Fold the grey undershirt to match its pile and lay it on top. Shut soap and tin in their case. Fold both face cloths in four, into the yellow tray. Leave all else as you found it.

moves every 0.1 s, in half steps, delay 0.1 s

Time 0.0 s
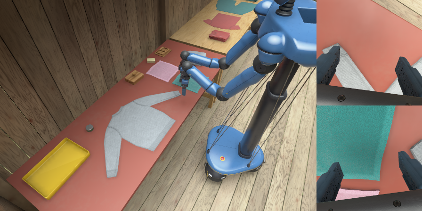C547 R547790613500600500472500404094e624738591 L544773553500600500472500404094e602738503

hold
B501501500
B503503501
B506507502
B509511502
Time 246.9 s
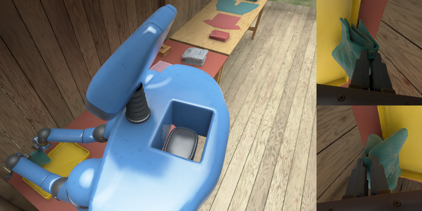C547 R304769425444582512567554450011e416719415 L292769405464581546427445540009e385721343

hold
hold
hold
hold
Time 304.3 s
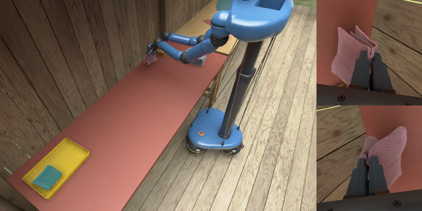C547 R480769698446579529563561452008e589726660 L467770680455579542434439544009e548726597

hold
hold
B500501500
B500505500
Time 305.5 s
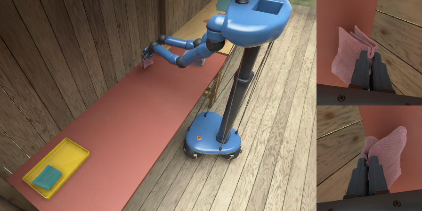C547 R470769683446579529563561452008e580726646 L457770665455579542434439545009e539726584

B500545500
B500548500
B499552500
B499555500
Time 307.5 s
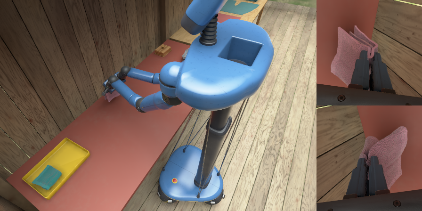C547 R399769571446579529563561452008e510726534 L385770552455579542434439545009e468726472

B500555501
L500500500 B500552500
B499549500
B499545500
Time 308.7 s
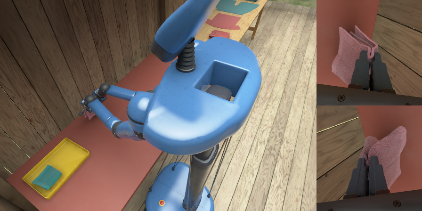C547 R370769526446579530563561452008e480726488 L357770508455579542434439544009e439727426

B500506500
B501504500
B501509501
B502520503
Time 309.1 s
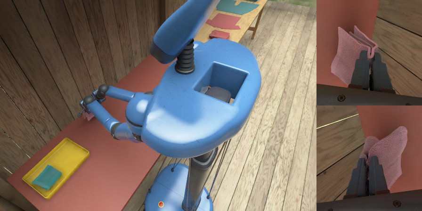C547 R369769524446579529563561452008e478726485 L356770506455579542434439544009e437727423

B503533505
B504544506
B504552507
B505558509
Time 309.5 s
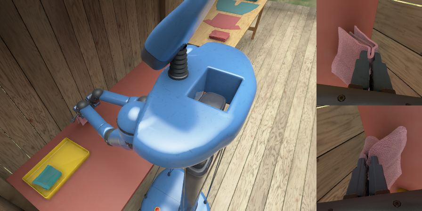C547 R358769510445579528563561452008e469726475 L345770491454579541434439544009e429727412

B505561509
B506561509
B506559508
B505556508
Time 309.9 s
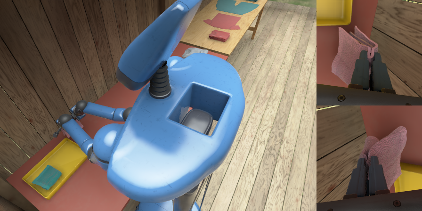C547 R338769483445579527565561454008e451726452 L325770464453579540432439542009e412727388

B504550507
B503541507
B503531505
B502520503
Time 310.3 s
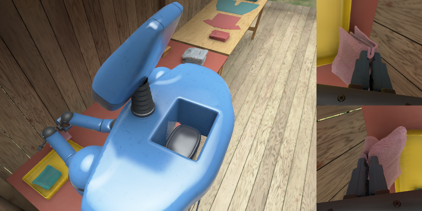C547 R323770462444579526566561456008e436726432 L311770442453579539431439540009e399727368

B501508501
hold
hold
R504498503501500502500
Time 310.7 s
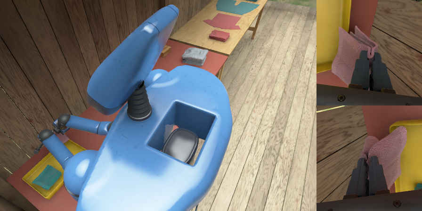C547 R322770459444579526566561456008e433726428 L309770440453579539432439540009e396727363

hold
hold
hold
hold
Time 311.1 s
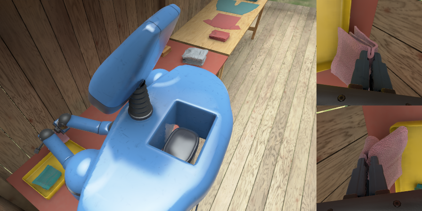C547 R322769459444578526566562456008e433726428 L309770440452579539432439540009e396726363

hold
hold
L502498499500500500500
hold
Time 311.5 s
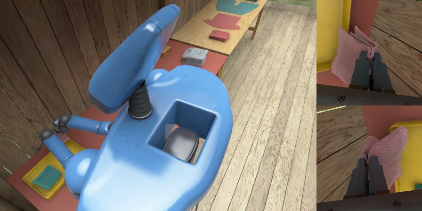C547 R322769459444578526565561456008e433726428 L309770440453579539432439540009e396727363

L499500498
hold
hold
hold
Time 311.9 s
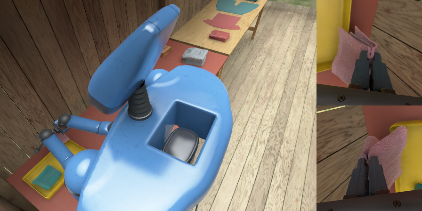C547 R322769459444578526566561456008e433726428 L309770440453579539431439540009e396726363

hold
hold
R496504493 L496502493501500502500
R493508488501500502500 L492506486
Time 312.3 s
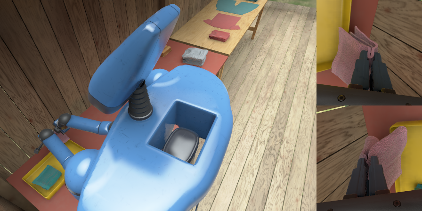C547 R322770459444578526565562456008e433726428 L309770440453579539431439540009e396726363

R491514484 L490512483502500503500
R490518483501500502500 L491516480
R491524484 L493522483504500503500
R496528489 L497528486
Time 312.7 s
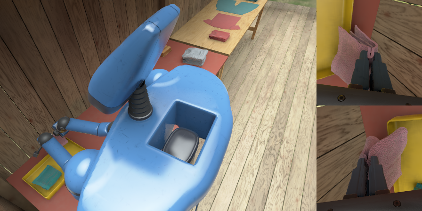C547 R319773456443578526565562456008e432725426 L307773436452578540432438539009e396728361

R501532490 L500532488
R505532493 L504532491
R513530490 L510528490498498501500
R520526487 L518526488
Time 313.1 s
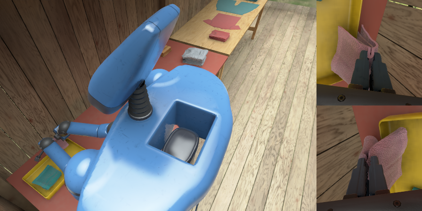C547 R320780453443578526565562456008e432725425 L308780434452578540432437539009e397730359

R524522486499500498500 L523522485499500498500
R526520485 L525520484498500497500
R525520484498500497500 L524520482498500497500
R525520484 L525520484498500497500
